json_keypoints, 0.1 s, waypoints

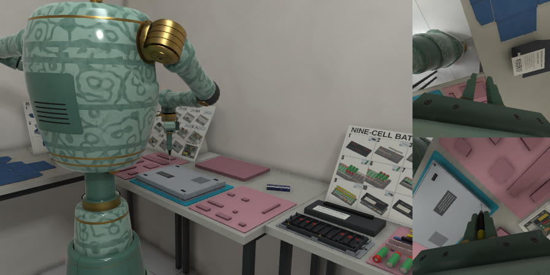R 439 -1 118, 1 0 -100, 81 58 0, 14. L 264 387 199, 1 0 -100, 76 64 1, 22. Base. Camera -842 -786 506, 88 42 -22, 43 -90 1
{"right": {"points": [438.6, -0.4, 238.2, 425.7, -10.7, 118.2, 453.2, 8.8, 118.2]}, "left": {"points": [263.6, 386.4, 319.2, 280.5, 400.2, 199.3, 248.3, 373.0, 199.0]}, "base": [0.0, 0.0, 0.000]}

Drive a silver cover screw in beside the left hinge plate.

{"right": {"points": [439.2, -1.4, 238.4, 432.4, -8.7, 118.4, 447.7, 4.8, 118.5]}, "left": {"points": [263.5, 385.8, 319.4, 280.1, 399.6, 199.5, 247.8, 372.4, 199.3]}, "base": [-0.1, -0.3, -0.001]}
